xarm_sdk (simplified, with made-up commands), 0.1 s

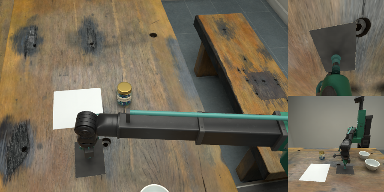R 235 917 19, 1 3 -100, 6 -100 -3, 40. Camera -321 886 977, 64 -17 -75, -18 -98 7
arm.set_servo_cartesian([235.0, 916.7, 19.3, -178.1, -0.5, 3.4])
arm.set_gripper_position(850)

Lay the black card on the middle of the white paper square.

arm.set_servo_cartesian([235.0, 916.8, 14.0, -180.3, 0.0, 3.4])
